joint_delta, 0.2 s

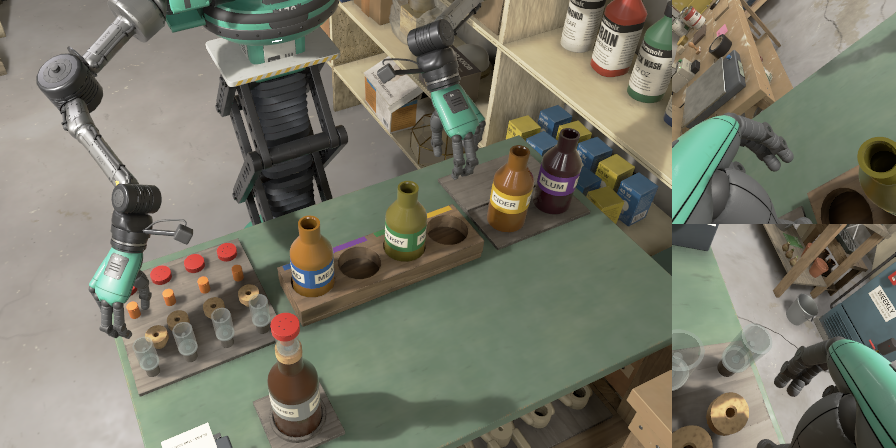R joints 50 62 -54 80 37 -69 70, 551 -493 83, -1 -1 -100, 66 -75 0, 48, tips 15 15 124, 24 79 125, 6 78 125, -10 40 66, -22 39 60. L joints 94 39 -89 94 -121 74 -118, 583 121 240, 0 1 -100, -100 -6 0, 52, tips 15 -13 125, 24 -80 126, 6 -80 126, -10 -40 66, -21 -39 59. Torso joints 343. Base. Camera 1367 -437 1043, -65 27 -71, 41 91 -3

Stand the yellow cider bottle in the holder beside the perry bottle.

R500500500500500500500501t500500500i500500500m500500500r500501500l500500500 L501584507528513488464499t500500500m500500500r500500500l500500500 B500500500
